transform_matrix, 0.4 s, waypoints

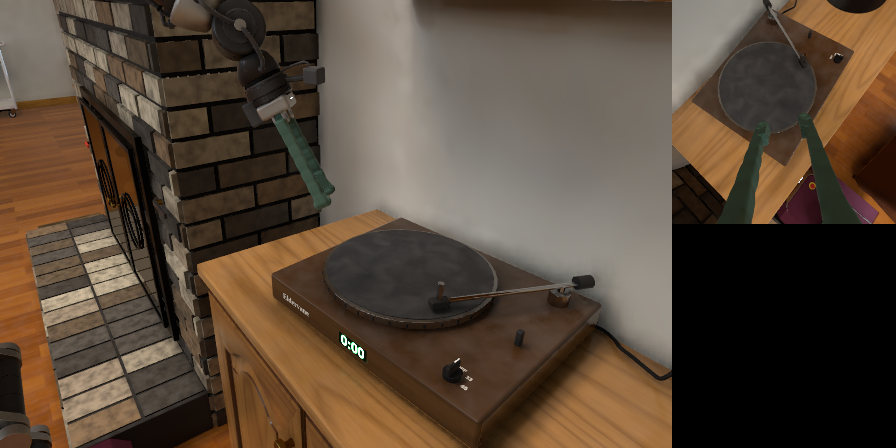R 651 -260 225, 30 -35 -89, -64 -77 8, 45. Camera 283 -833 511, 51 74 -45, 82 -57 0
matrix: 0.711 -0.636 0.302 0.651 -0.539 -0.768 -0.346 -0.260 0.452 0.083 -0.888 0.225; gripper: 0.045

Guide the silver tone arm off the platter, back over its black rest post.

matrix: 0.444 -0.829 0.338 0.707 -0.642 -0.558 -0.526 -0.402 0.625 0.017 -0.780 0.168; gripper: 0.040
